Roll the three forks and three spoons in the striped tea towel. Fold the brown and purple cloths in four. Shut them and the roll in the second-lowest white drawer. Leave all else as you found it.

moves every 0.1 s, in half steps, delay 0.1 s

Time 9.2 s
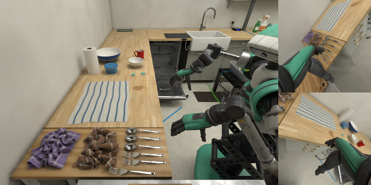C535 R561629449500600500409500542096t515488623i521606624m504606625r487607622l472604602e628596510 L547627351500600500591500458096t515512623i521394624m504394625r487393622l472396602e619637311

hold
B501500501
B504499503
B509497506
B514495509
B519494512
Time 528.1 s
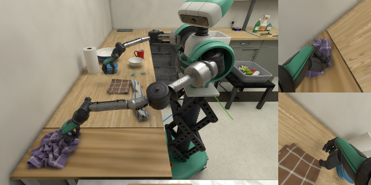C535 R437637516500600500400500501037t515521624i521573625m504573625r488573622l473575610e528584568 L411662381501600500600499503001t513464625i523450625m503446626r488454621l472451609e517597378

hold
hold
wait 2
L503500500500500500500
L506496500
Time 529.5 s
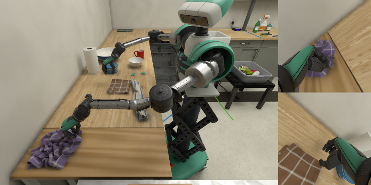C535 R436637516500600500400500501037t515521624i521573625m504573625r488573622l473575610e528584568 L412658381500600500600500504000t513464625i522451625m503445626r488454621l472451609e520596373

L502496513
L504496528
L505494545500500503500
L505494556
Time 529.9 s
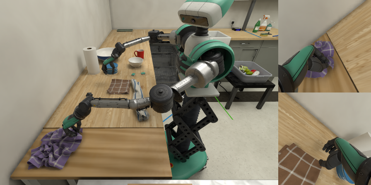C535 R436637516500600500400500501037t515521624i521573625m504573625r488573622l473575610e528584568 L412657385499600500600501504000t513464625i522451625m503445626r488454621l472451609e520596373

L508494562
L510494563500502500500
L508494562500502503500
L510496560
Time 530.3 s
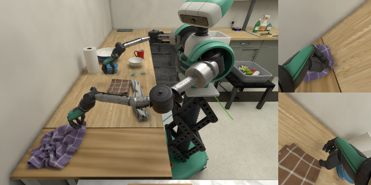C535 R436637516500600500400500501037t515521624i521573625m504573625r488573622l473575610e528584568 L414656398498600500600502503000t513464625i522451625m503445626r488454621l472451609e520597373

L510496560e496498507
L511496562501502501500
L511498562
L514502562500502500500
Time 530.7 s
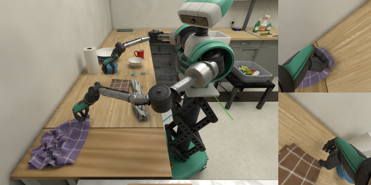C535 R436638516500600500400500501037t515521624i521573625m504573625r488573622l473575610e528584568 L416655411496600501600504502000t513464625i522451625m503445626r488454621l472451609e519597374

L514500562
L514500559
L514500562500502500500
L515500560
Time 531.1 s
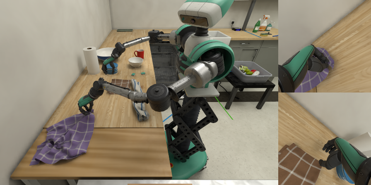C535 R436637516500600500400500501037t515521624i521573625m504573625r488573622l473575610e528584568 L418656423496600500600504501000t513464625i522451625m503445626r488454621l472451609e518599378

L517500562500502500500
L518500557500502500500e491496519
L519500559e491498522
L518500557500502500500
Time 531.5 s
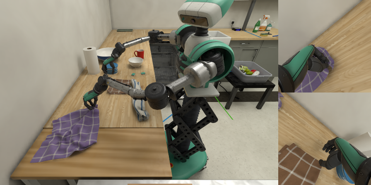C535 R436637516500600500400500501037t515521624i521573625m504573625r488573622l473575610e528584568 L422656436496600500600504500000t513464625i522451625m503445626r488454621l472451609e516600382

L518504549
L511502535
L506500520
hold
